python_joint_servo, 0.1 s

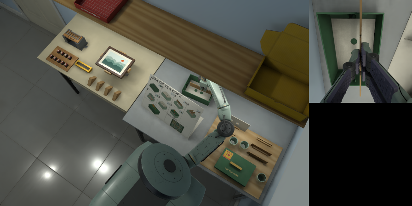R joints 19 105 -84 75 103 -99 -44, 781 206 141, 0 0 -100, -98 -21 0, 2. Torso joints 609. Base. Camera 39 -130 1763, 25 30 -92, 65 -76 -7
arm.servo_j([0.326, 1.828, -1.470, 1.317, 1.796, -1.728, -0.764])
arm.gripper.move(0.002)
torso.move(0.609)
base.move(0.000, 0.000, 0.000)

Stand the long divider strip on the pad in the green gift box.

arm.servo_j([0.231, 1.820, -1.488, 1.213, 1.776, -1.731, -0.778])
arm.gripper.move(0.000)
